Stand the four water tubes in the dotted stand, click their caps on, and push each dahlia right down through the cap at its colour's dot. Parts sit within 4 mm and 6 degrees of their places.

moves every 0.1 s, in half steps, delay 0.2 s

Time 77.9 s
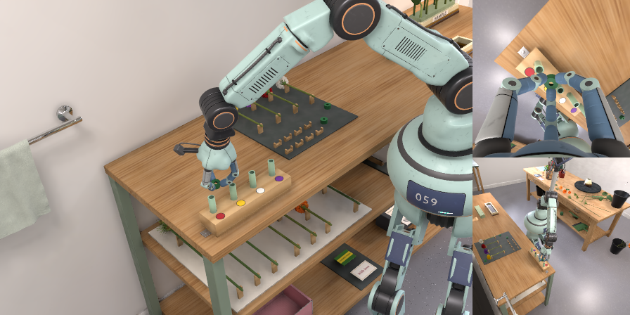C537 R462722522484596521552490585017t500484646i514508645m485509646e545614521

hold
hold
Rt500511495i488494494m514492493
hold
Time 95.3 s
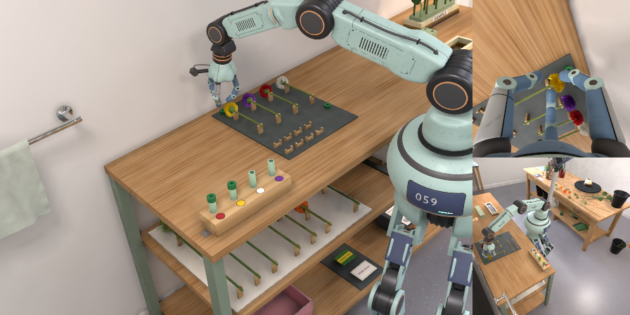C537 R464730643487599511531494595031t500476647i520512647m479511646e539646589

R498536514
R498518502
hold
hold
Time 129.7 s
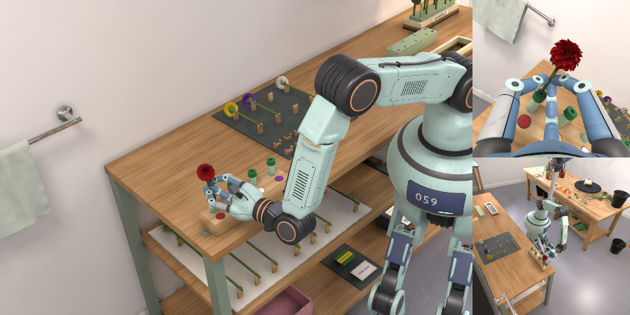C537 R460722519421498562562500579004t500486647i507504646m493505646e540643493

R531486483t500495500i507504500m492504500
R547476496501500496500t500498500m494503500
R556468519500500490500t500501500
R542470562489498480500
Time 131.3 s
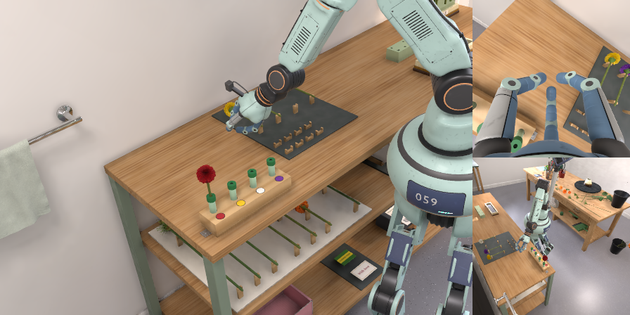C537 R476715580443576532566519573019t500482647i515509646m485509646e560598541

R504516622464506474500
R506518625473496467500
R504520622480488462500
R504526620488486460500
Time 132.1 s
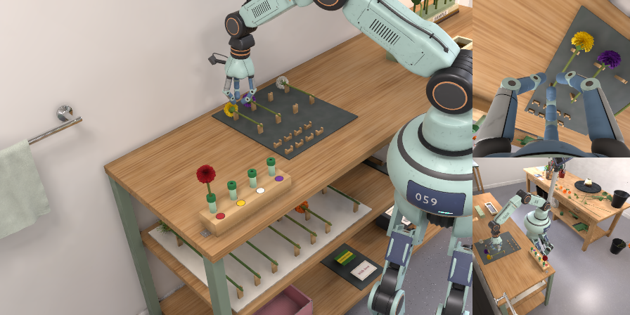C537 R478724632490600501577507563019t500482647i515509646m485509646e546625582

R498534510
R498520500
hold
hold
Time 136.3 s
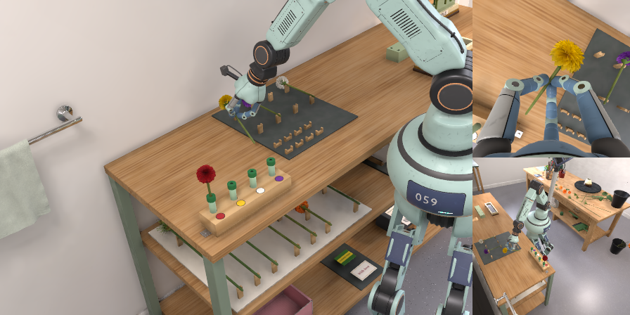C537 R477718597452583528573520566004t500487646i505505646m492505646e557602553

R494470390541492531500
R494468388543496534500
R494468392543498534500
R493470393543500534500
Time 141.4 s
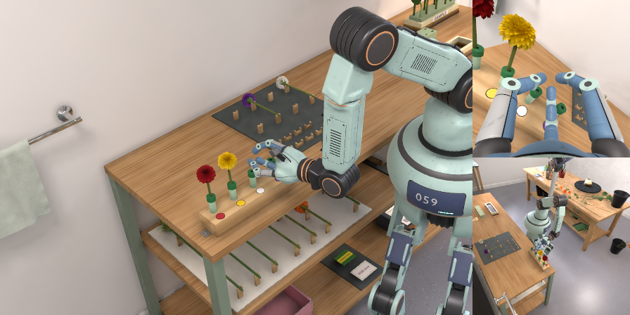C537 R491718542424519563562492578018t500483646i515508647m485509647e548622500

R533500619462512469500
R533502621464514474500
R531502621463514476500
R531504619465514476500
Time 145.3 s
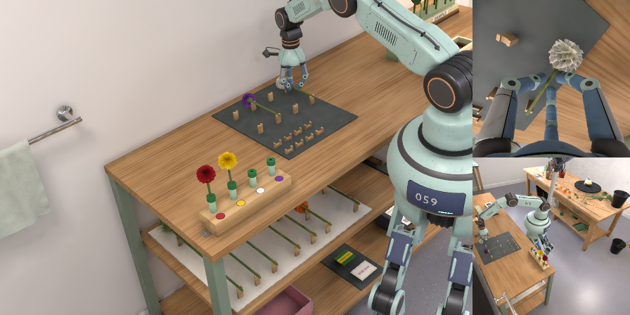C537 R525743680501600501577499564019t500483646i515509646m485509647e563641612

hold
Rt500504500i496498500m505497500
Rt500505500i496498500m505497500
Rt500499500i496497500m505497500
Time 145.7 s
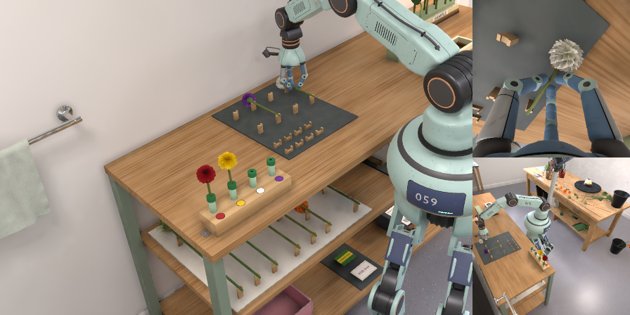C537 R525743680500600501577499564012t500486646i512507647m488507647e563641612

Rt500499500i498498500m506496499
Ri500500499m506496499
Rt500506498i496498498m504497497
Rt500509497i493496496m507495495
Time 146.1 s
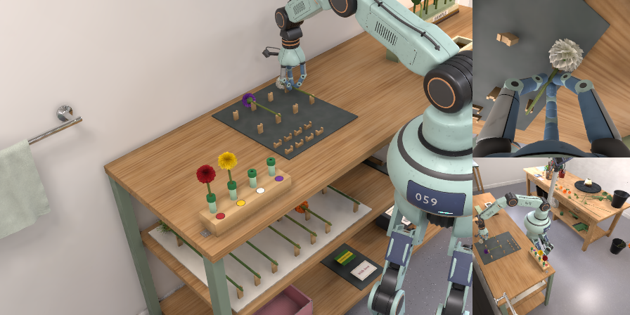C537 R525743680500600501577499564007t500485647i510506647m492505648e563641612

Rt500508497
R500498500
R500482500
R499464496
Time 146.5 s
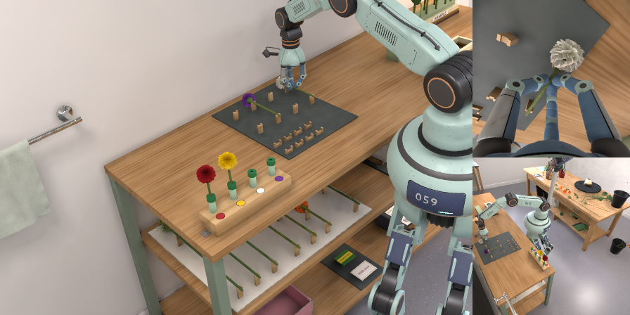C537 R525743680500600501577499564004t500487647i508505646m494505647e563641612

R494448475501500504500
R488442451505502509500
R479446421508508515500
R472456398511516522500
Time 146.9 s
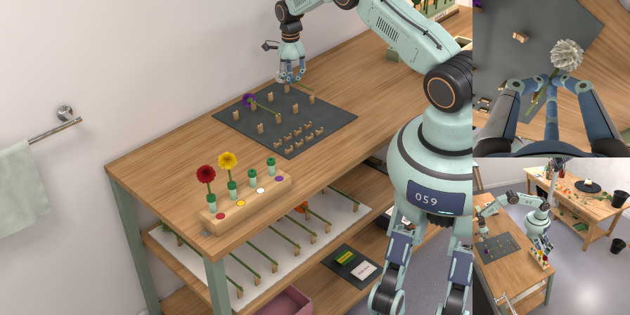C537 R524735676498600502577500564004t500487647i508505646m494505647e564635609

R472464390516520525500
R471468384520520526500
R473472384525516522500
R473474384529510519500
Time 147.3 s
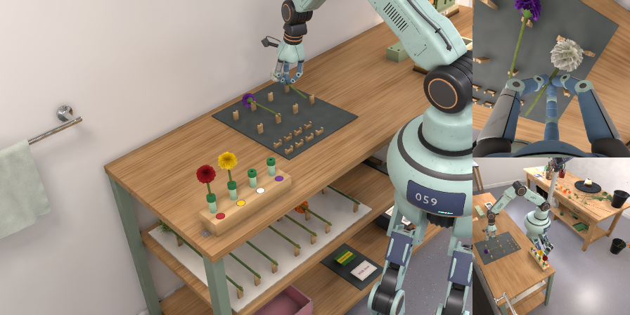C537 R518725655482597513583508555004t500487647i508505646m494505647e566613592

R472476386534498516500
R472474386537488512500
R472474388538482512500
R470474386538480514500
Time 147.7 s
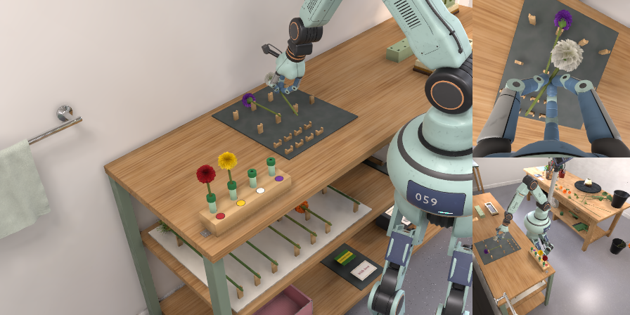C537 R511719630468588536584508554004t500487647i508505646m494505647e568598568

R468474387535484520500
R468472387535490524500
R468474389532492526500
R468474389532490526500
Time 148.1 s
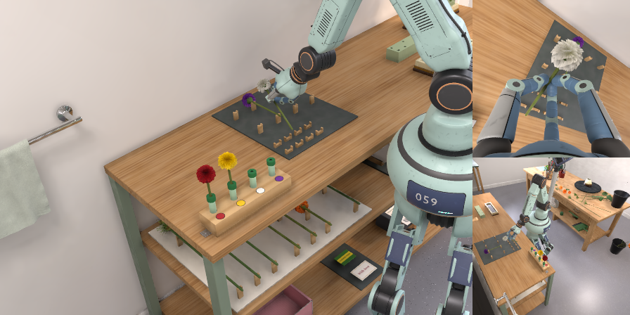C537 R505713605452570553576502565004t500487647i508505646m494505647e569593549

R468474387534490526500
R468476389536490526500
R467476391538490529500
R465476391537490533500
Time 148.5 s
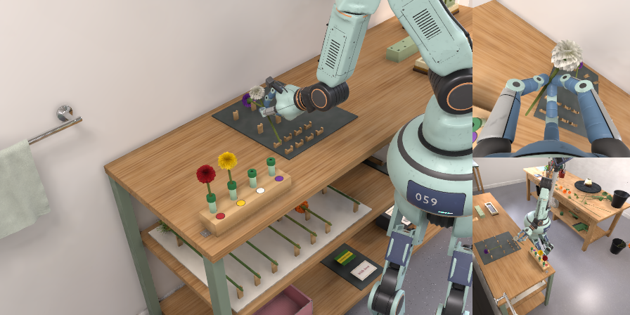C537 R498706581437544564571500570004t500487647i507505646m494505646e565595533

R464476389537490534500
R465480395531492534500
R471486408520490528500
R474492423511490520500
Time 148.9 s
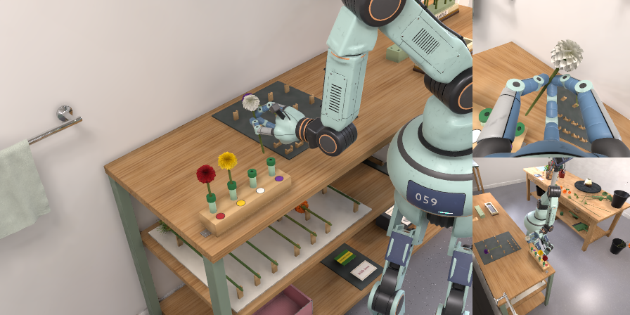C537 R492700556426510566566498575004t500487647i507505646m494505646e555606515

R482504448505492509500
R488512472
R495512491
hold
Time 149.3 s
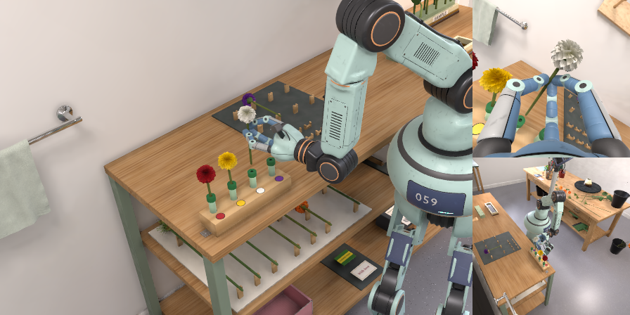C537 R488699542421497562562500579004t500487647i507505646m494505647e552615504

R500502500500500502500
Rt500507497m504495497
hold
hold
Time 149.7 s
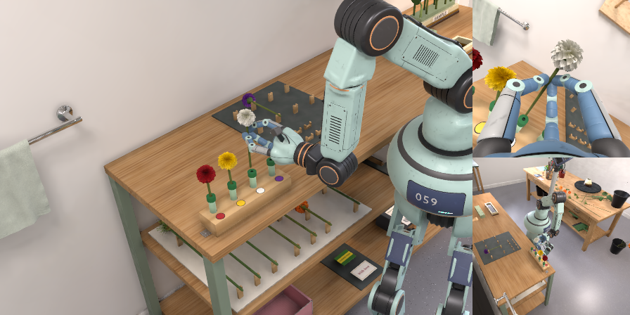C537 R487700541421496562562500579003t500487647i507505646m494505647e551616503

R498508500499500496500
R498516500497500493500
R498518500
R500514500
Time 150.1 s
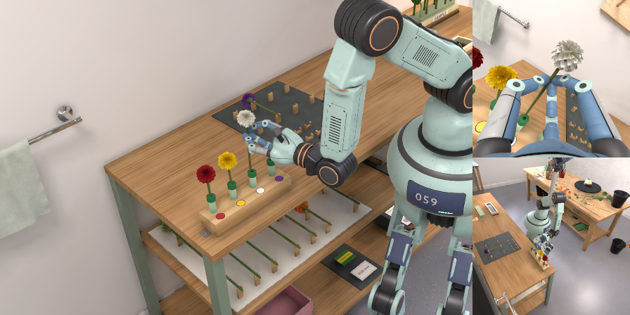C537 R487701541421498562562500579003t500488647i507505646m494505647e551616503

R500508500
hold
hold
R500514500
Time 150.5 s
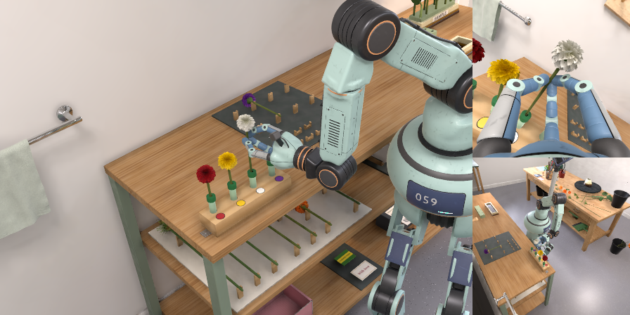C537 R487704541421499562562500579003t500488647i507505646m494505647e550618503

R500528500
R500540500
R500548500
R500552500
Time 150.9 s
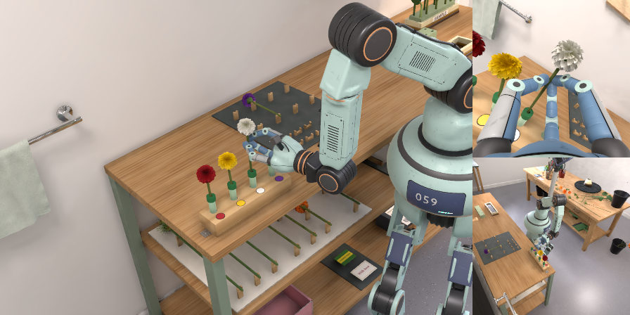C537 R487708541421499562562500579003t500488647i507505646m494505647e548621502

R500552500
R498546500
R500536500
R500524500
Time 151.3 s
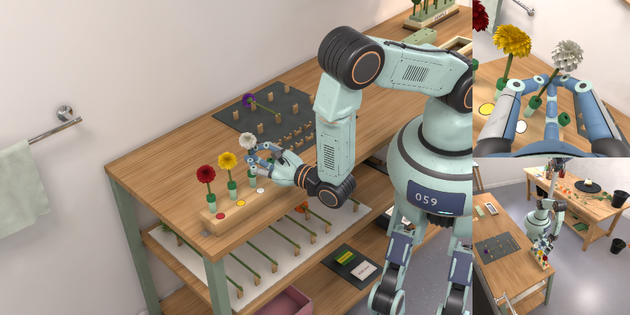C537 R487719541421499562562500579003t500488647i507505646m494505647e542631499

R500514500
hold
hold
hold
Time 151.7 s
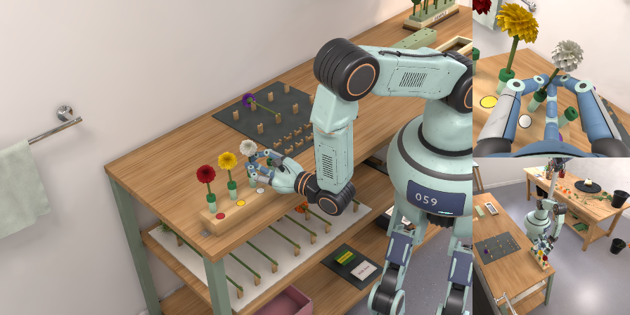C537 R487723541421499562562500579003t500488647i507505646m494505647e540637498

R500498500t500503498i498498499m503498498
R500496498t500499500i499500500m501500500
R503498496t500498500i502501500m498501500
R507496495t500496500i504502500m496502500
R516488488t500495500i506503500m491504500
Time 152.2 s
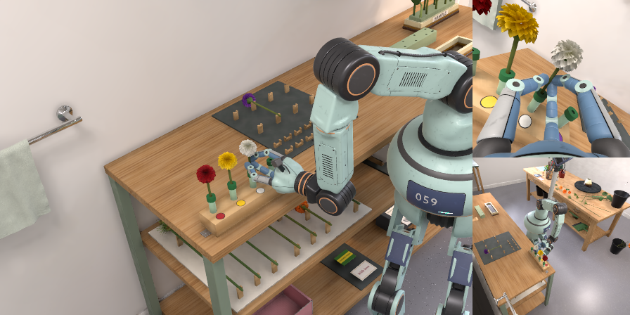C537 R487723541421499562562500579005t500487647i508506646m494505647e540637498

R525476482m492503500
R538456480t500499500i504501501m495502500
R544438489
R537424524499506504500
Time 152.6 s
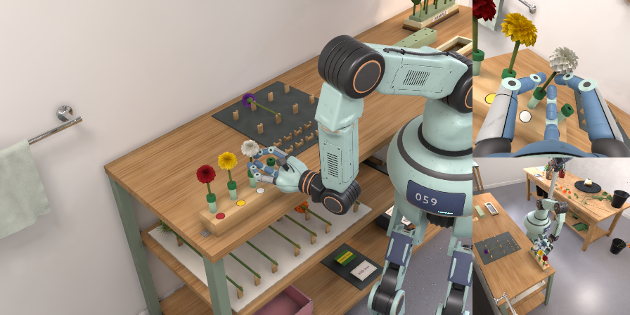C537 R490720538421500562562500579017t500481647i512508646m487508647e543634495

R524418561499514508500
R508424584492520511500
R500432595486520510500
R497440601473514504500
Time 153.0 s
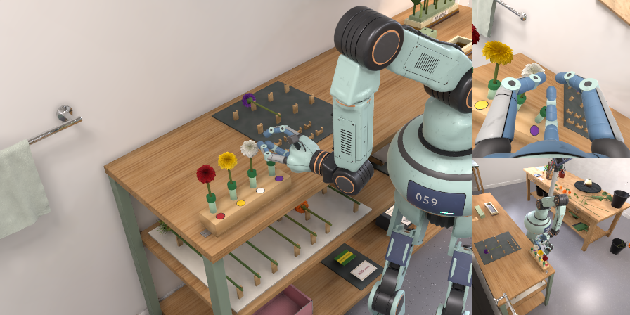C537 R498705543424498565565502576019t500482647i514508647m485509647e551619499

R499448603458508495500
R500456608451504490500
R500466609451502488500
R497476615456500487500
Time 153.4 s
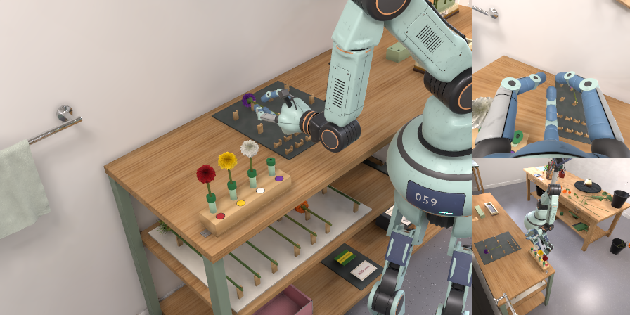C537 R497692565431511572573517567019t500482647i514508647m485509647e562600518

R497488617460500483500
R496500621463498476500
R495512617466496472500
R497524617462500471500
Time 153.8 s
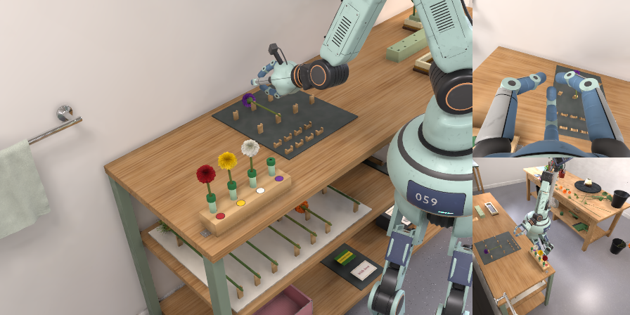C537 R496687590435541564576529558019t500482647i514508647m485509647e580588534

R497536613458506473500
R496544607455506476500
R494550600453504478500
R494556594460496473500
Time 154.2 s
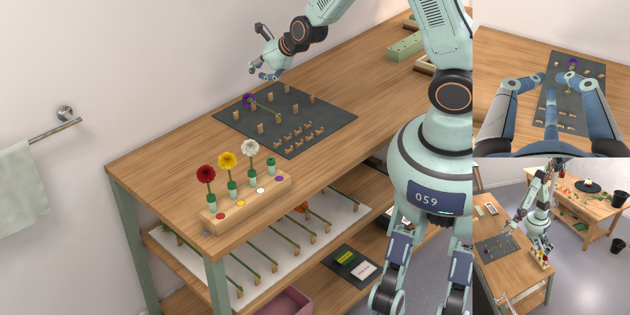C537 R495692616447569549582527550019t500482647i514508647m485509647e578588547

R495560588467484468500
R494562582471476465500
R495566578476474462500
R495570568482474463500
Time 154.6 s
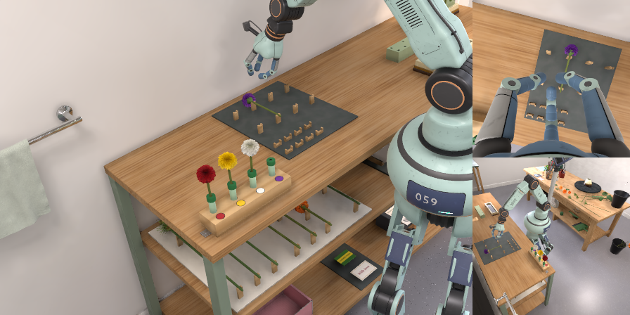C537 R495705636464590524586523545019t500482647i514508647m485509647e567599569

R494576558486474463500
R495578540489480470500
R496576524491488478500
R496560510496494489500
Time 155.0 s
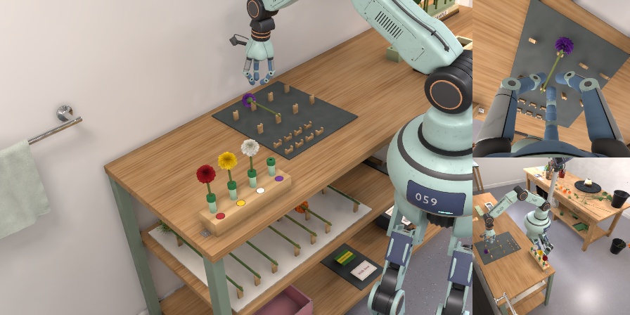C537 R495721651489599505580506559019t500482647i514508647m485509647e554622590

R498538502
R498518498
R500506500500500500500
R500500500
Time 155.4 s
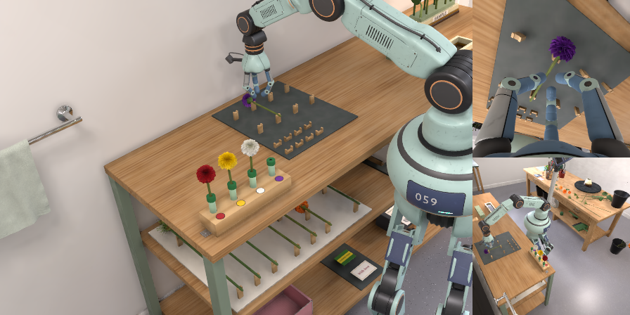C537 R494733654500600500577500564019t500482647i514508647m485509647e549636596

hold
hold
hold
R500516500
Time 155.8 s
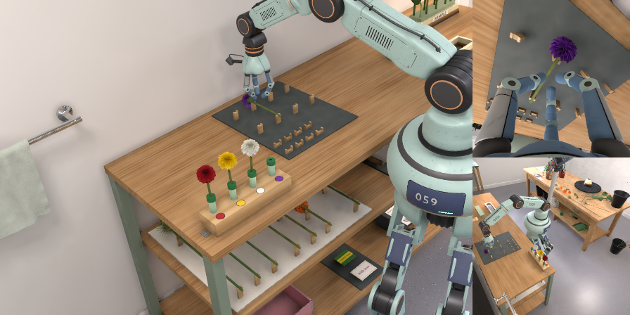C537 R494735654500600500577500564019t500482647i514508647m485509647e549637596

R500530500
R500534500
R500528500
R500522500502500500500
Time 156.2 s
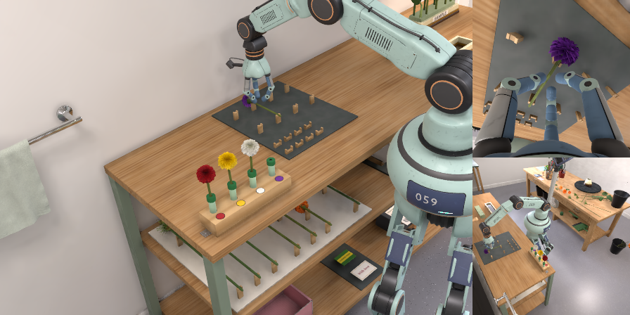C537 R494739654500600500577500564019t500482647i514508647m485509647e548638597

R500516500
R500510500
hold
hold
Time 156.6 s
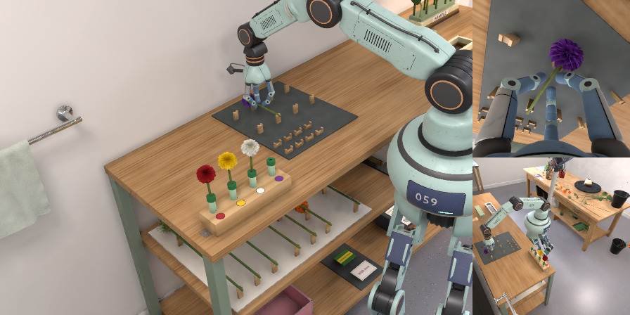C537 R494743654500600501577499564019t500482647i514508647m485509647e547641597

Ri501500500
Rt500506500i496497500m504497500
hold
Rt500506500i495497500m504497500
Rt500504500i495497500m505497500
Rt500501499i499500499m505497499
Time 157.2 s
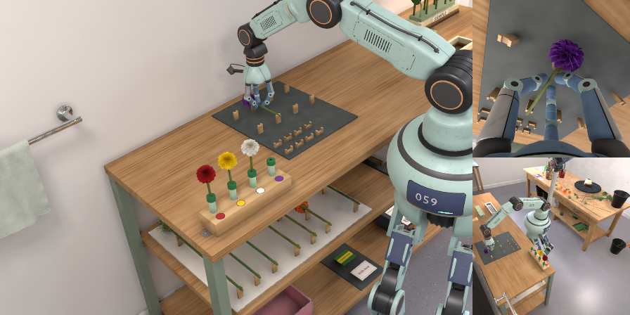C537 R494743654500600501577499564012t500486647i512507647m487507647e547641597

Rm506496499
Ri501500499m506496499
hold
Rt500505498i496497498m504497497
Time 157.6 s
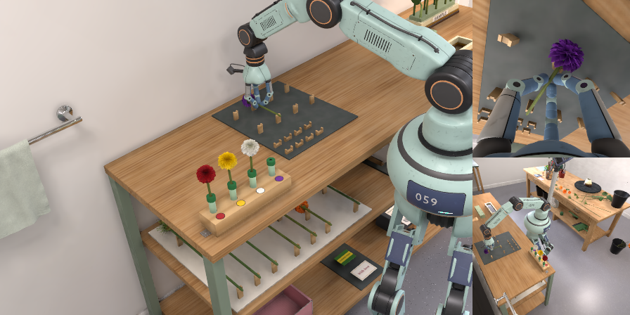C537 R494743654500600501577499564008t500487648i510507647m490506647e547641597

Rt500508496i492495496m507495494
R500498500t500507497m506495495
R500482498t500507497i495496497
R501462494
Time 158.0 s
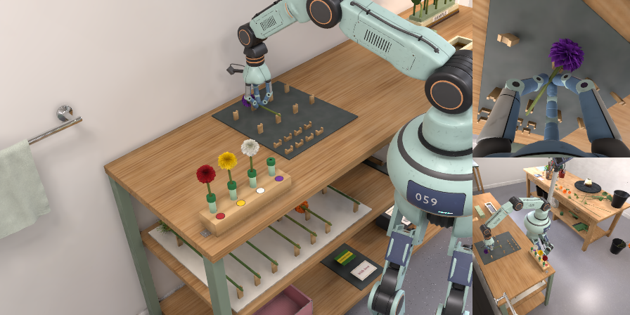C537 R494743654500600501577499564005t500487647i509506646m494505647e547641597

R502444474501504508500i496497498
R504436452503510517500
R506442428508520528500
R507454412510528536500
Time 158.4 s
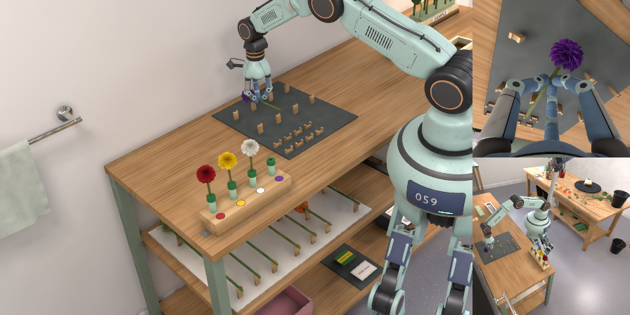C537 R494736652497600501578501563004t500487647i508505645m494505646e549634594

R508460402516530537500
R509466396525528533500
R511468394534516526500
R511468396541500519500
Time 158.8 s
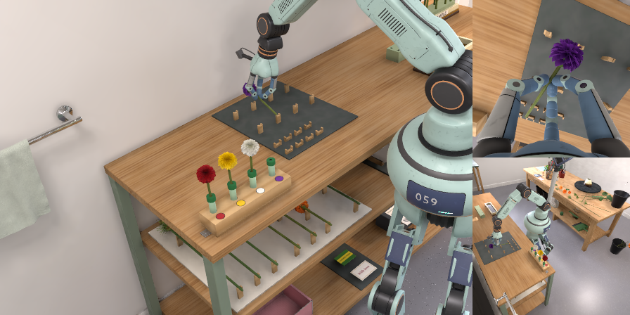C537 R495725634474596512585517549004t500488647i508506646m494505646e558610578

R509470396546490516500i496496497m504494497
R509472398548488516500
R507470396547494520500i495496497m505495496
R507466394547502524500
